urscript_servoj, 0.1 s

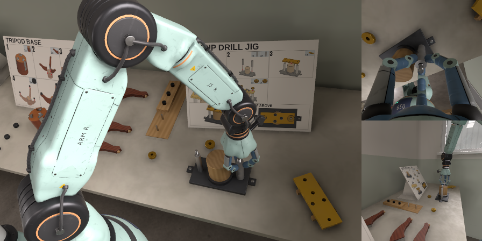R joints 42 30 116 12 28 98, 305 -295 100, 0 0 -100, -87 -50 0, 17, tips 0 -18 146, 14 7 146, -14 7 146. Torso joints 268. Base. Camera -183 -424 904, 57 33 -75, 31 -93 -17
servoj([0.7280, 0.5252, 2.0327, 0.2075, 0.4816, 1.7119])
rq_move(224)
set_thumb([0.000, -0.018, 0.146])
set_index([0.014, 0.007, 0.146])
set_middle([-0.014, 0.007, 0.146])
set_torso([0.268])
set_base([0.000, 0.000, 0.0000])

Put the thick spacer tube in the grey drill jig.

servoj([0.7266, 0.5407, 2.0349, 0.2164, 0.4593, 1.7031])
rq_move(250)
set_thumb([0.000, -0.007, 0.141])
set_index([0.003, -0.001, 0.140])
set_middle([-0.004, -0.002, 0.140])
